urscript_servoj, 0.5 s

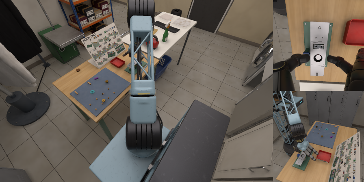R joints 52 52 3 80 -3 49 -47, 566 -607 86, -1 1 -100, 100 -1 -1, 50, tips 0 -37 159, 30 123 158, 0 35 162, -30 121 161. Torso joints 579. Base. Camera -15 144 863, 36 -47 -81, -80 -60 0
servoj([0.9028, 0.9049, 0.0472, 1.3899, -0.0553, 0.8585, -0.8226])
rq_move(172)
set_thumb([0.000, -0.037, 0.159])
set_index([0.030, 0.123, 0.158])
set_middle([0.000, 0.035, 0.162])
set_ring([-0.030, 0.121, 0.161])
set_torso([0.579])
set_base([0.000, 0.000, 0.0000])

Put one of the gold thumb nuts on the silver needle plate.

servoj([0.8415, 0.7641, 0.1186, 1.6186, -0.0834, 0.7545, -0.9020])
rq_move(201)
set_thumb([0.000, -0.029, 0.157])
set_index([0.030, 0.125, 0.157])
set_middle([0.000, 0.028, 0.160])
set_ring([-0.030, 0.125, 0.157])
